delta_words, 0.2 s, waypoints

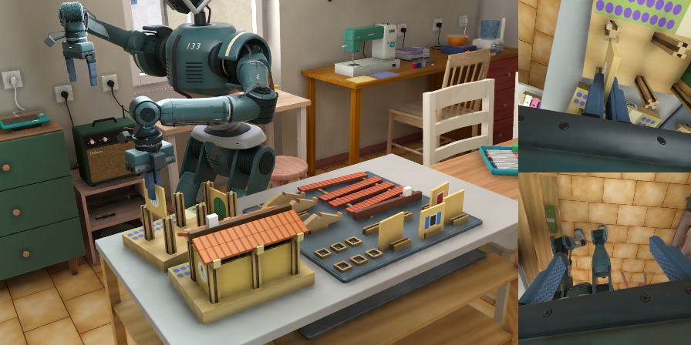R -580 362 1726, 0 100 0, -76 0 65, 110. L -276 540 1207, 0 100 -1, 74 0 67, 5. Base. Camera 718, -1 38 93, 100 4 0

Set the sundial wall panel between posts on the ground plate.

L down 9 close 5 B500500500
